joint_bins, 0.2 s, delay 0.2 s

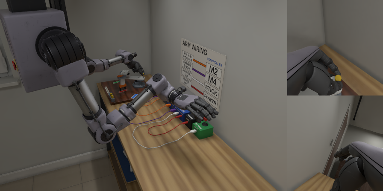R joints 10 -2 110 97 87 -106, 492 -411 218, 24 -70 -67, -12 -71 70, 96, tips 15 -12 123, 26 105 124, 5 106 125, -16 106 122, -40 102 103. L joints 38 14 53 14 -49 52, 713 403 101, 34 -46 -82, -67 -73 13, 3, tips 15 -33 124, 21 -58 125, 5 -45 62, -12 -43 56, -28 -41 50. Torso joints 526. Base. Camera -112 -907 707, 48 75 -46, 83 -55 -4

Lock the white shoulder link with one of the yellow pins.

128 128 128 128 128 128 255 128 128 128 128 128 128 128 128 128 128 128 128 128 128 128 128 128 126 128 130 127 0 128 128 128 128 128 128 128 128 128 128 128 128 128 128 128 128 128 128 128
